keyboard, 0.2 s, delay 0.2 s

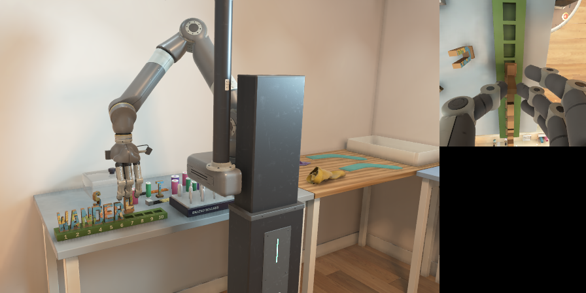R -325 432 1259, 3 100 -7, 50 -8 -86, 9, tips 0 -19 177, 30 26 178, 0 14 179, -30 25 178. Base. Camera 555, 0 21 98, 100 -2 0

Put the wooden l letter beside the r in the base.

> f1 x9
